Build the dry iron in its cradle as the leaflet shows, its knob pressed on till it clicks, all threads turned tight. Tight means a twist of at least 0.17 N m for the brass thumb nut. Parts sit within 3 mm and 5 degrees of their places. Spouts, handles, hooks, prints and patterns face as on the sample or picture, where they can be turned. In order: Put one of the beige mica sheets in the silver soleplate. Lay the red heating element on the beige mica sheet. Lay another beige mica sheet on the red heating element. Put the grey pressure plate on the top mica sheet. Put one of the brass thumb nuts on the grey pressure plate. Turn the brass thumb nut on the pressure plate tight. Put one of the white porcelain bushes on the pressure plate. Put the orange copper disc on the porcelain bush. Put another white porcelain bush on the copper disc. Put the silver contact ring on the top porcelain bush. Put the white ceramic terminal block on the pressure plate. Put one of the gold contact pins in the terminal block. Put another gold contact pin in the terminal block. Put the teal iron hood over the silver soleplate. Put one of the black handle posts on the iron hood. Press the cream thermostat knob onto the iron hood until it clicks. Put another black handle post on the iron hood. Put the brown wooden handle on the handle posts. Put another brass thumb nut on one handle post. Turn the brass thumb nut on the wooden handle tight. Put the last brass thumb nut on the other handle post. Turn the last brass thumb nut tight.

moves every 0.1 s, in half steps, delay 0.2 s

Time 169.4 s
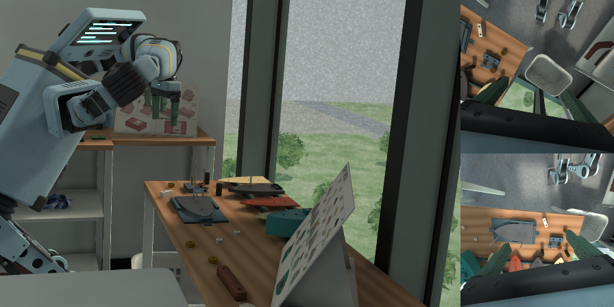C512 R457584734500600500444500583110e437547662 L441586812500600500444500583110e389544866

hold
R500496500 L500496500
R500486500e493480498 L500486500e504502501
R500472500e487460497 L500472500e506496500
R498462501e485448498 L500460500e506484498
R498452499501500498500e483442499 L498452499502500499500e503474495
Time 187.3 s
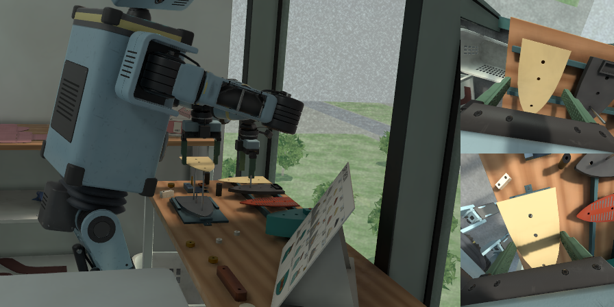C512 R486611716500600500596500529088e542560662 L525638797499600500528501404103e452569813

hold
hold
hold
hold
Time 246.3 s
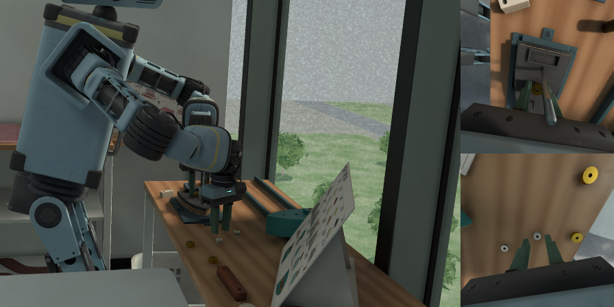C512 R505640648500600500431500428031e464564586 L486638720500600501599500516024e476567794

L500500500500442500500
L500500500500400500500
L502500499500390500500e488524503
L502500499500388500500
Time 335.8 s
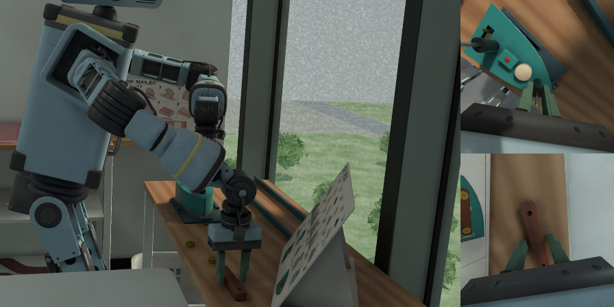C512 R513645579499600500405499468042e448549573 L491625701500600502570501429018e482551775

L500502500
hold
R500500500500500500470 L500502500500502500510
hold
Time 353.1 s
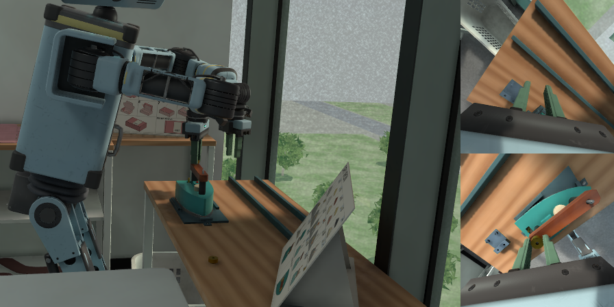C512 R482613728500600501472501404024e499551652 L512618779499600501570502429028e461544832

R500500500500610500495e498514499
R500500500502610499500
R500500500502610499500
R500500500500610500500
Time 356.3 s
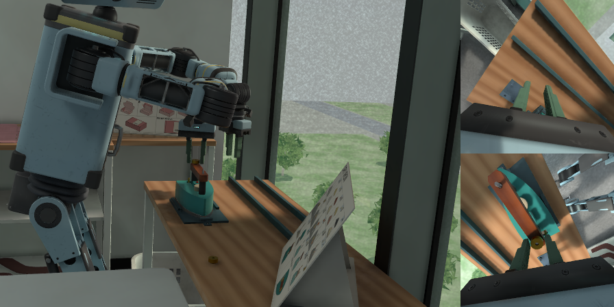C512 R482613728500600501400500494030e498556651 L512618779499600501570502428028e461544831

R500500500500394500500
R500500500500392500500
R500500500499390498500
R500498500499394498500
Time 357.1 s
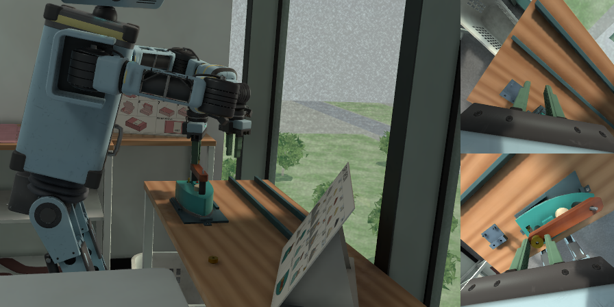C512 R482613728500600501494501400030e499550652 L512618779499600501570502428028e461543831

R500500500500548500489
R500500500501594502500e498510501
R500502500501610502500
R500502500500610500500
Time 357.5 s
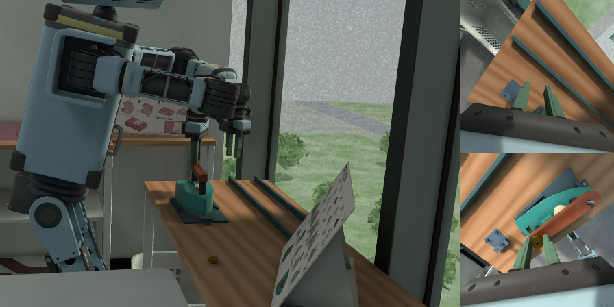C512 R482612728500600501471501404023e499551652 L512618779499600501570502429028e461543831

R500502500500610500496
R500502500500610500500
R500502500500612500500
R500502500502610499500e495516497
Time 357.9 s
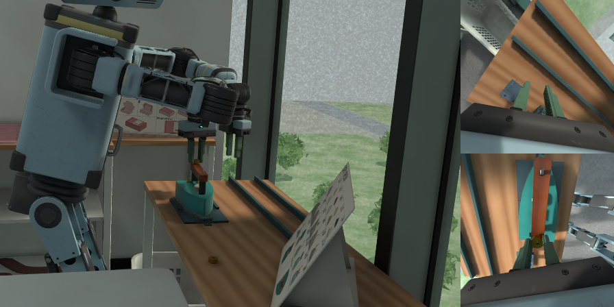C512 R482613728500600500410500457022e498555652 L512618779499600501570502429028e461544831

R500502500502610499500
R499502498501610502500
R499502498501610502500
R499502498500610500500
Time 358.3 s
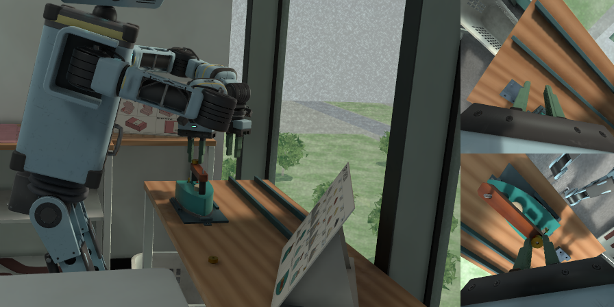C512 R483613728501600501407500538022e497559651 L512618779499600501570501428028e460543831

R499502498500612500500
R498502501500612500500e494522500
R498502501502610499500
R498502501502608499500
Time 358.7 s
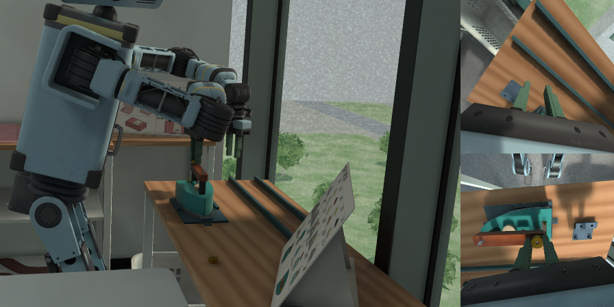C512 R483613728500600500466500594022e495565651 L512618779499600501570502428028e461543831

R498502501502610501500
R498502501501610502500
R498502501500610500500e488528503
R498502501500594500510
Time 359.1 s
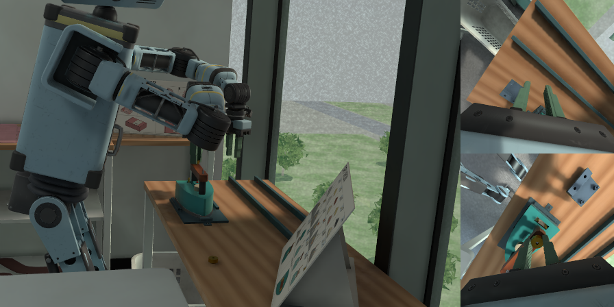C512 R483613728500600500547499588022e493570652 L512618779499600501570502428028e461543831

R498502501500518500508e501498498
R500500500502436499500e518456491
R502498499500396500500
R502500499500388500500
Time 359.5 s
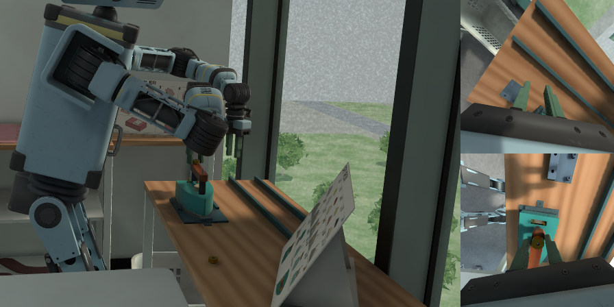C512 R482613728500600500575500566030e492574652 L512618779499600501570501429028e461544832

R500502500500390500500e514470498
R500498500500390500500
R500498500498390501500
R500498500498390501500
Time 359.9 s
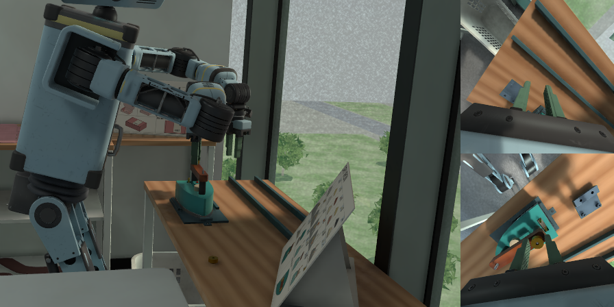C512 R483613728501600501502499600030e496565651 L512618779499600501570502428028e461544831

R500500500500390500500
R500500500500390500500e506474498
R500500500500390500500
R501500502500390500500
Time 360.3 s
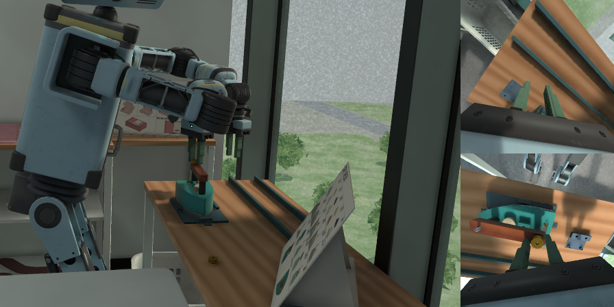C512 R482613728500600501427500568030e497560651 L512618779499600501570502429028e461544832

R500502500498392501500
R500500500500394500500
R500500500500392500500
R500500500499392498500
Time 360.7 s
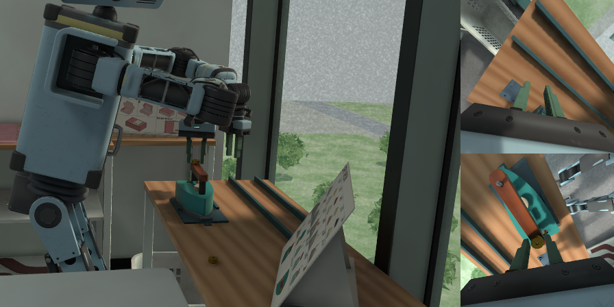C512 R483613728500600500400500493030e498555651 L512618779499600501570502428028e461544831

R500498500499390498500
R500500500500390500500
R500500500500390500500
R500500500500402500484
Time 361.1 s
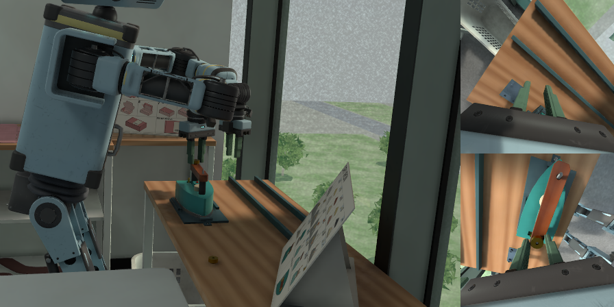C512 R482613728500600501438501422030e499552652 L512618779499600501570502428028e461543831

R500500500500472500500
R500500500500558500500
R500500500500600500500
R500500500500610500500e498512501
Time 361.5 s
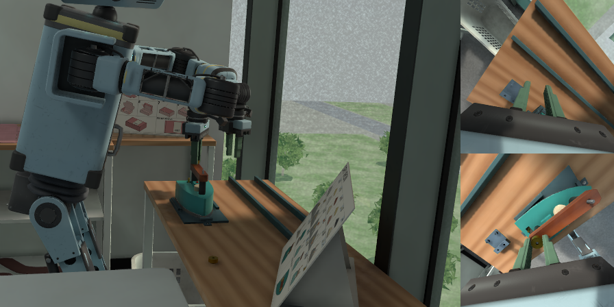C512 R482613728500600501472501404022e499550652 L512618779499600501570502428028e461543831

R500500500500610500500
R500500500500612500490
R500500500500610500500
R500500500502610499500
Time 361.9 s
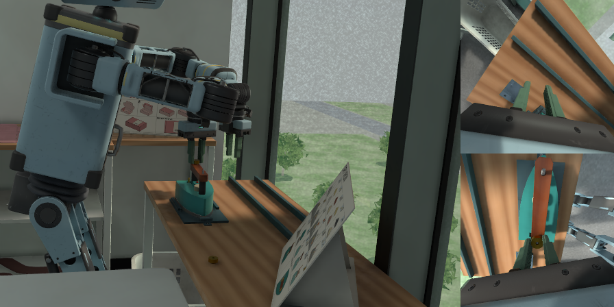C512 R482613728500600500411501455022e499554652 L512618779499600501570502429028e461544831

R500500500502610499500e495518497
R500500500502610501500
R500500500501610502500
R500500500500610500500
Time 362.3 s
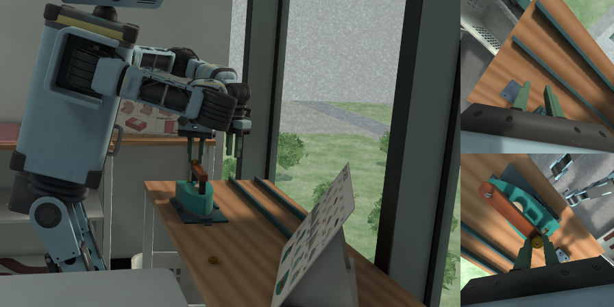C512 R482613728500600500407500536022e498558651 L512618779499600501570501429028e461543831

R500500500502610499500
R500500500502610499500e494522500
R500500500502610499500
R500500500502610499500
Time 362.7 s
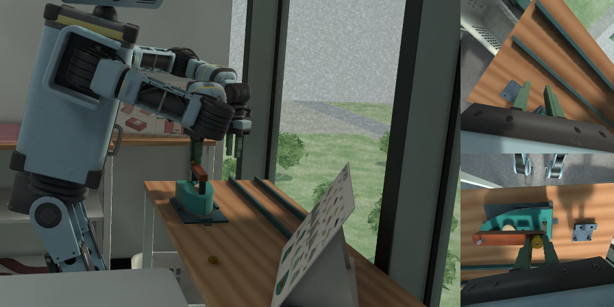C512 R482613728500600500464500593022e496564651 L512618779499600501570502428028e461543831

R500500500502610499500
R500500500502612499500e487526499
R500500500502610499500
R500500500502600499510
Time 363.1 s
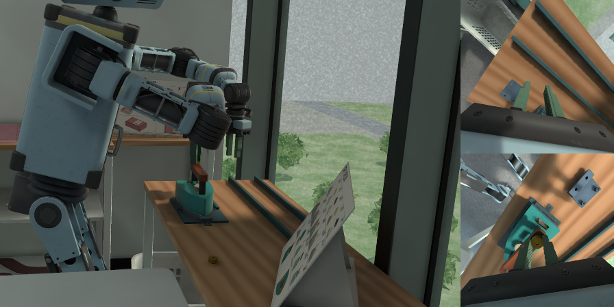C512 R483613728500600500545500589022e494570652 L512618779499600501570501429028e461544832

R500500500502526499509
R498500501502440499500e517466493
R500500500500398500500e527440492
R502500499500392500500
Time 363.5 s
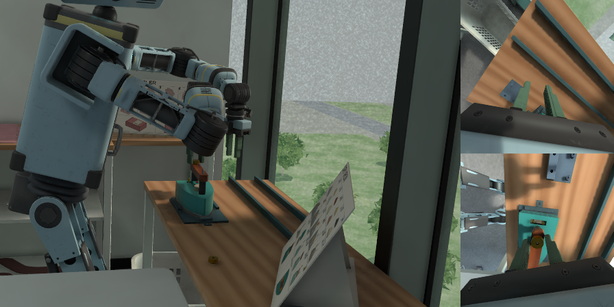C512 R482613728500600500576500565031e491574652 L512618779499600501570502428028e461543831

R500500500500390500500e513466496
R498500501500390500500
R500500500500390500500
R500500500500390500500
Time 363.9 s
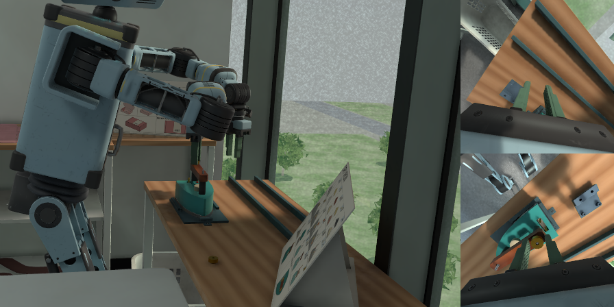C512 R482613728500600501503499600031e496564651 L512618779499600501570502428028e461544831

R500500500498390501500
R500500500498392501500e507472502
R500498500500390500500
R500498500500388500500
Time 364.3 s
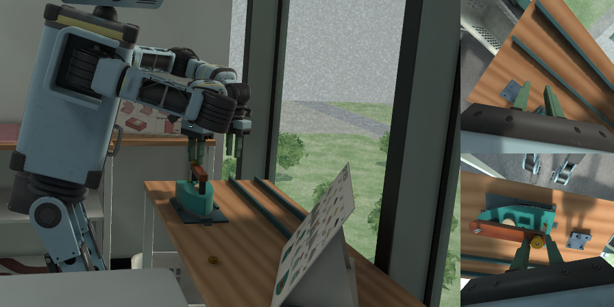C512 R482613728500600500429500570031e497560651 L512618779499600501570502429028e461544831

R500500500500392500500
R500500500499394498500
R500500500499394498500
R500500500500392500500
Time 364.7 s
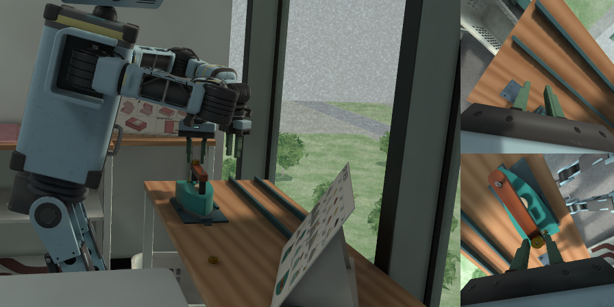C512 R482613728500600501400500495031e498555651 L512618779499600501570502428028e461544831

R500500500500390500500
R500500500500390500500
R500500500500390500500
R500500500499392498500
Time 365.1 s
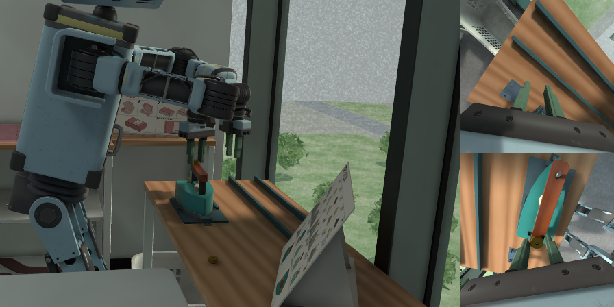C512 R482613728500600501436501424031e499552651 L512618779499600501570502428028e461543831

R500500500499428498500
R500498500500472500500
hold
hold
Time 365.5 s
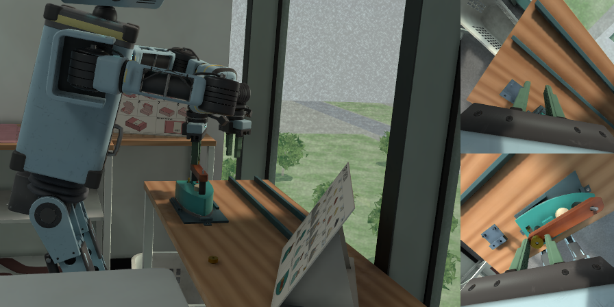C512 R482613728500600501494501400031e499549652 L512618779499600501570502428028e461543831

R500500500500546500483
R500500500500592500500
R500502500500608500500e498512501
R500502500500612500500
